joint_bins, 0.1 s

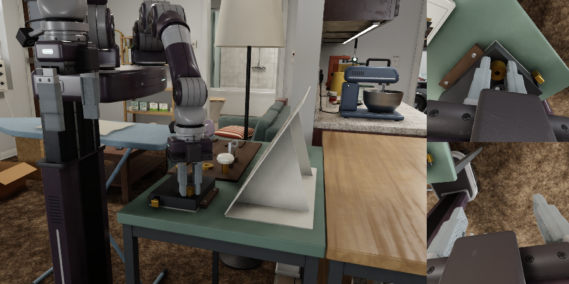R joints 66 12 21 117 1 31 -67, 189 -478 248, 1 1 -100, 0 -100 -1, 94. L joints -59 73 15 46 1 46 -2, 333 -273 50, 0 -1 -100, -87 -49 1, 22. Torso joints 872. Base. Camera 532 -983 352, -19 95 -25, 98 20 1

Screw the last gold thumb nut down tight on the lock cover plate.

128 128 128 128 128 128 128 255 128 128 128 128 128 128 88 1 128 128 128 128
